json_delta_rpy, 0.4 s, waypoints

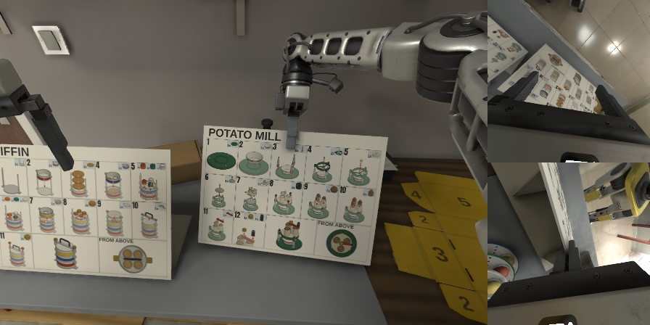R 470 -323 254, -42 28 -86, -72 48 50, 3. L 434 137 353, 0 0 -100, 0 100 0, 110. Base. Head -25 36. Camera 120 -37 520, 73 -34 -59, -42 -91 0

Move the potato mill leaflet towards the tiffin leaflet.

{"right": {"position": {"x": -10.5, "y": 10.0, "z": 12.2}, "rotation": {"roll": 0.7, "pitch": 0.6, "yaw": 5.4}, "grip": 0.00}, "left": {"position": {"x": -0.4, "y": 0.3, "z": 0.1}}, "base": {"forward": 0.0, "left": -0.1, "turn_left": 0.0}, "head": {"pan": 0.1, "tilt": -0.1}}
